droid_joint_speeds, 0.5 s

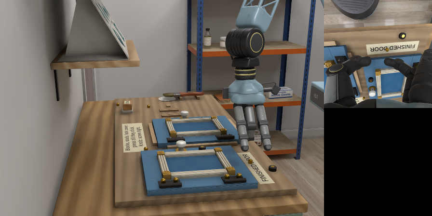R joints 3 23 33 128 -12 33 -53, 493 235 83, -4 9 -99, -1 100 9, 32, tips 0 -29 157, 30 122 160, 0 26 160, -30 125 157. Torso joints 529. Base. Camera 743 1292 507, 0 -95 -30, -100 1 -1

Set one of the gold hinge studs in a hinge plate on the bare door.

[-0.18, 0.08, -0.02, -0.03, -0.23, -0.03, -0.04, 0.80, 0.000, 0.006, -0.002, 0.000, 0.003, -0.003, 0.000, 0.005, 0.003, 0.000, 0.002, -0.001, 0.000, 0.000, 0.000, 0.000]
